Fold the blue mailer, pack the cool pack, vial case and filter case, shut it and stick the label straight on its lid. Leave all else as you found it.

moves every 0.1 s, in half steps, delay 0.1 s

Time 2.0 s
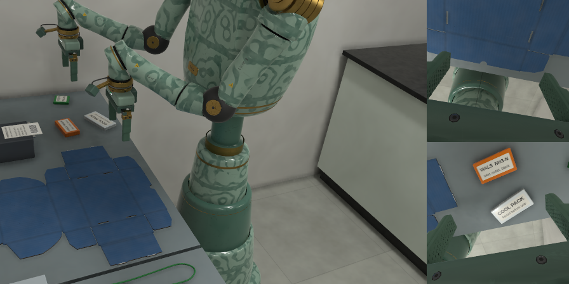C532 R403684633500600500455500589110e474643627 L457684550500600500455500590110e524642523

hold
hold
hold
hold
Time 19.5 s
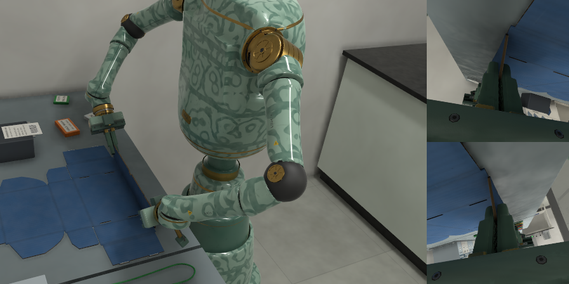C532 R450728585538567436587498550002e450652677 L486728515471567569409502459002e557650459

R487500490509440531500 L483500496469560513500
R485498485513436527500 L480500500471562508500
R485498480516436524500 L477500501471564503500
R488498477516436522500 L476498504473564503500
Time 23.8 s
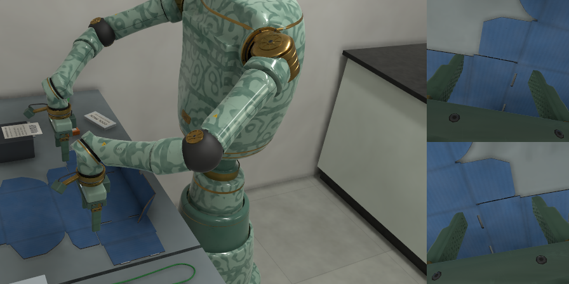C532 R409728564503600496455505589080e433649630 L445728494499600505454495589080e510646473

R494532492 L489530500
hold
R503500501 L503500501
hold
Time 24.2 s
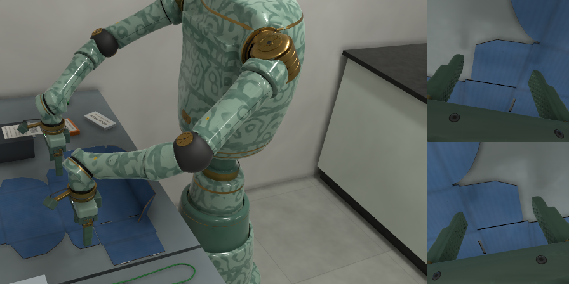C532 R409732563503600496455505589080e434651628 L444732494498600504455495589080e509648475

hold
R498518496 L498520501
R497536493500498500500 L496536500
R499538492 L496538502
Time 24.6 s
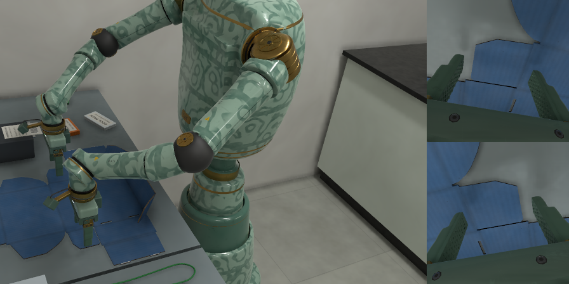C532 R408734563503600496455505589080e435652625 L443734494498600504455495589080e508650477

R501526493 L499526503
L500512504
R501508497
hold
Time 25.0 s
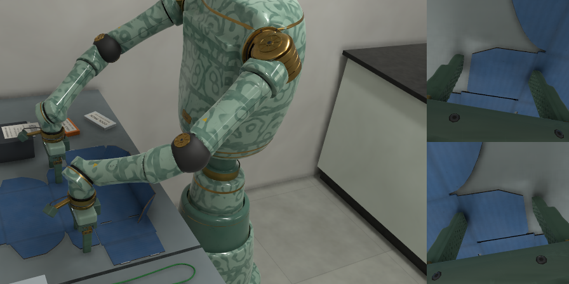C532 R408738562502600497454504589081e437653623 L443738494498600503455497589080e507651480

hold
R503504497 L500504506
R504502494 L497500508
R507502486 L495498515
R510502483 L493498518
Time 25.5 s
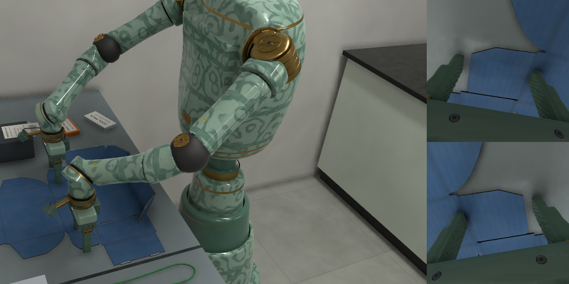C532 R408738561502600497454504589081e437653622 L443738495498600503455496589080e507651480

R509502485 L495500513
hold
hold
R505496491 L497494508
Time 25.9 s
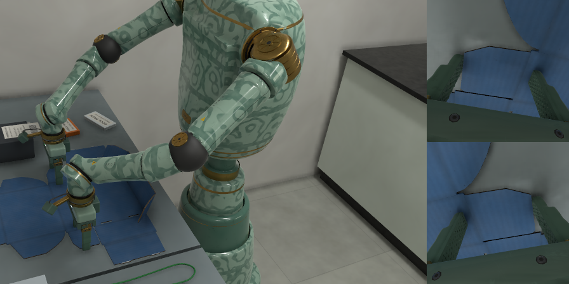C532 R409738560502600497454504589081e437653621 L442738496498600503454497589081e507652480

R505490491 L497488508
R505482491 L496480510
R507472491 L496472512
R509464485 L494464516
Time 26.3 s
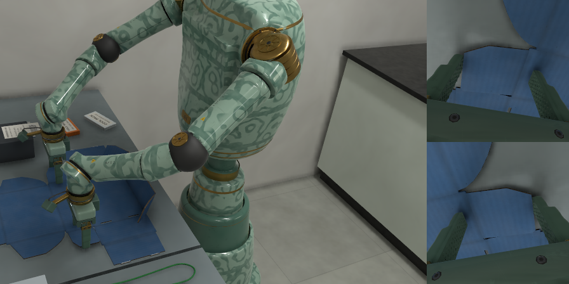C532 R409735560502600497454503589081e436652622 L442735496498600503454497589081e507650479

R511460480 L491460521503500501500
R514458472497500499500 L488458529
R518458464 L483458537
R524460453494500496500 L479460548505500502500
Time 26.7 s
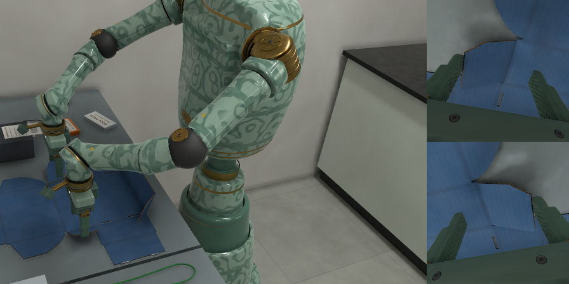C532 R411726557501600498454502589082e434649622 L440726500499600502454498589081e505646478

R529464445489500494477 L475466554511500506476
R527476445478500490500 L477476553522500510500
R526492452467498483460 L478492551535502516467
R519518464461498479475 L482514540539500516500
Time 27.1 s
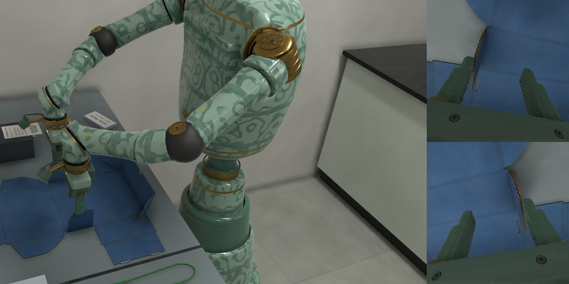C532 R416719547507599486455516588041e433648621 L435720510492599514455484588033e504646478

R514530472464500482487 L486526530537500517494
R508534488475502487500 L495530513525500513500
R501518497485500491500 L500520500516500506500
R489502524502496490500 L511504476505502491500
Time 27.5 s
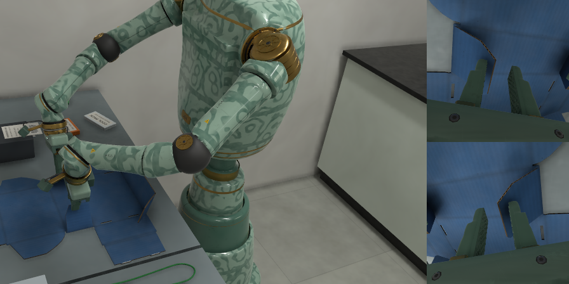C532 R418725543517593469457536583028e436654624 L433724513484593532457464583027e509651478

R480494545516492487500 L523496456501508478500
R466512560517490480500 L526512437506510474500
R464534563511492476500 L528534432512510478500
R475528543504494483500 L519528453512506486500
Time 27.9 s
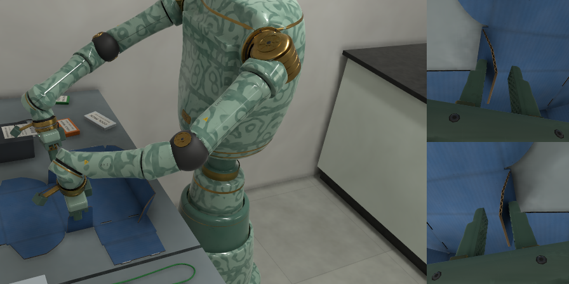C532 R411728554531593479457533584028e436652619 L438727502501593537457467584027e506651480

R493510518 L508510484
R500500504500500500500
R501498502500500500472 L501500502498500501472
L500500500
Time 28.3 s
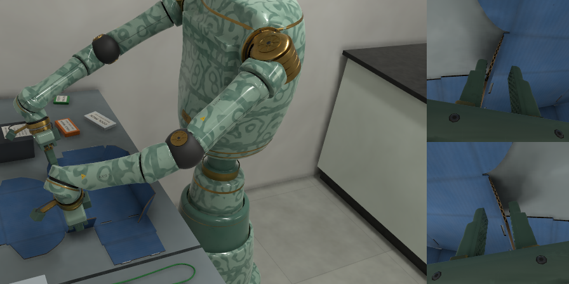C532 R410729556534592480457534583010e437652617 L439729499503592539457466584016e505651482

hold
R501502502
hold
hold
R506500508483500511500 L508496499502500521500
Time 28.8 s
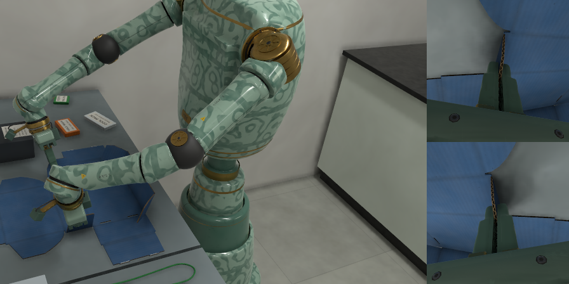C532 R410729556534592479456535583002e437652617 L439729500502592540458465583002e505651482

R511496515464498524500 L515492500503502544500
R515494520452494531500 L524490501506506556500e615518423
R518496523449490532500 L527492502508512560500
R519498525453474526500 L529494501510526554500
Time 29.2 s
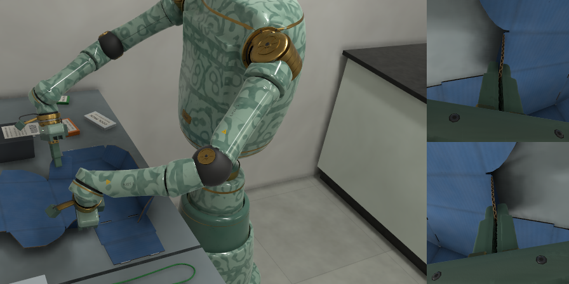C532 R412727559521585452447551567002e439658643 L443727499472585544476449583002e526655469

R520502526461456521500 L532498499508544544500
R517506525469442519500 L532502498502558536500
R513510527476434525500 L528506495495566535500
R509512527479434533500 L525508492488566538500
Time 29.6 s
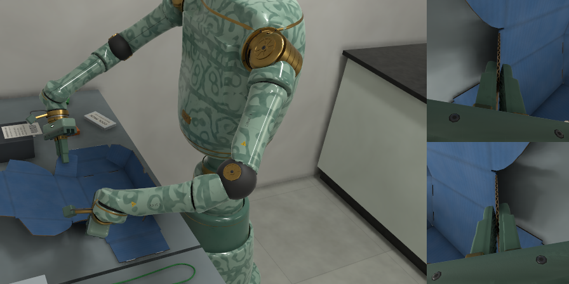C532 R415727564530571437421556525008e444662649 L449727500466572561525444579008e535660469

R506512526481436538500 L521508489482564540500
R504516524485438543500 L519510488478562540500
R500520520490440548500 L512516488471560538500
R499518513492442549500 L506514493466558538500
